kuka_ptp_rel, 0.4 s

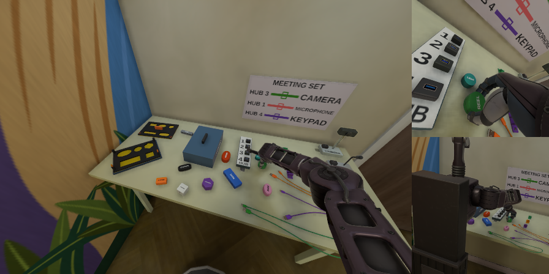R joints 79 14 -118 47 60 -46 82, 672 -142 802, 0 0 -100, 92 -40 0, 37, tips 13 13 104, 20 63 105, 5 63 105, -8 34 53, -18 33 48. Torso joints 665. Base. Camera 133 22 1395, 73 21 -65, 28 -96 0

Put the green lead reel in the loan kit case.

PTP_REL {A1 7.15, A2 4.17, A3 -0.18, A4 10.86, A5 1.03, A6 -3.31, A7 -0.60}
GRIP(22.3)
SET_index({index_x 0.3, index_y -1.2, index_z -0.2})
SET_middle({middle_x 0.0, middle_y -1.1, middle_z -0.2})
SET_ring({ring_x 0.1, ring_y -0.1, ring_z -1.4})
SET_little({little_x -0.1, little_y 0.1, little_z -2.6})
